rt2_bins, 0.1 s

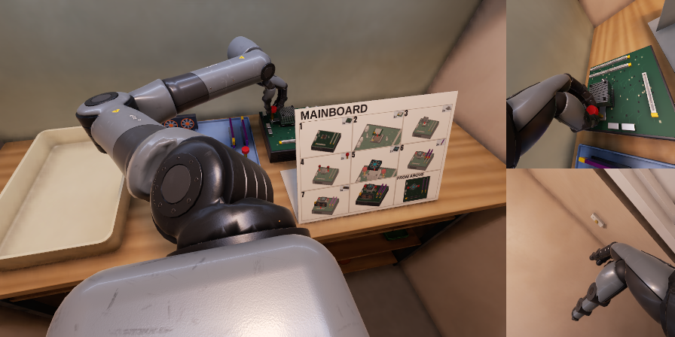R 513 -296 405, 79 61 -4, 61 -79 8, 96, tips 17 -13 122, 29 106 124, 6 107 125, -18 107 121. L 258 713 122, -1 1 -100, -88 -47 1, 16, tips 16 -30 124, 25 -63 124, 6 -63 125, -14 -43 56. Head 79 49. Camera 65 76 577, 13 64 -75, 98 -19 0

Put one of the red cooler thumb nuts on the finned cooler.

0 128 128 128 128 128 128 0 128 128 128 128 128 128 128 128 128 128 128 128 128 128 128 128 129 89 252 128 128 128 128 128 128 128 128 128 128 128 128 128 128
